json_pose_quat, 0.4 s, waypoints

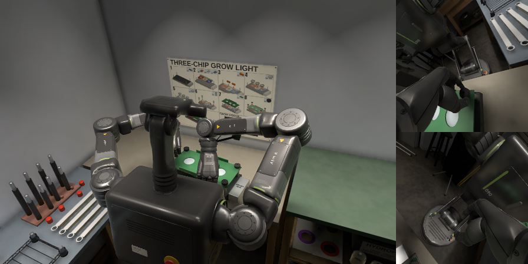R 284 -41 173, 0 0 -100, -95 -32 0, 20, tips 14 22 124, 15 71 125, 7 43 74, -10 40 66, -21 39 60. L 448 235 114, 0 1 -100, 94 33 0, 13, tips 15 -27 124, 15 -64 125, 7 -45 62, -10 -43 56, -22 -42 51. Base. Camera -393 -325 896, 76 37 -54, 39 -92 -7
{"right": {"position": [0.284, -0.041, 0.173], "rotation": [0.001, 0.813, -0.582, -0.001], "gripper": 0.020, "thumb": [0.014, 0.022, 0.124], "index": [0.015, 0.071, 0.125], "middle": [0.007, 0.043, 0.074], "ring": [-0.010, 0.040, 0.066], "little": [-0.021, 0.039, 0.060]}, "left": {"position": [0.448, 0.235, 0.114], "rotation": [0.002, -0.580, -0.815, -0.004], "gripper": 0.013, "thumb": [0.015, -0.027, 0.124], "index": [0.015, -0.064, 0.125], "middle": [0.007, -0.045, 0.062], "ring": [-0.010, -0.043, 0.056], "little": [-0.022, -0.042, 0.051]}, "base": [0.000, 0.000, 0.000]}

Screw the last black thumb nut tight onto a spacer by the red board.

{"right": {"thumb": [0.014, 0.021, 0.124], "index": [0.015, 0.072, 0.125], "middle": [0.007, 0.044, 0.073], "little": [-0.021, 0.040, 0.059]}, "left": {"position": [0.448, 0.235, 0.108], "gripper": 0.000, "thumb": [0.016, -0.039, 0.121], "index": [0.017, -0.054, 0.122], "little": [-0.021, -0.041, 0.051]}}
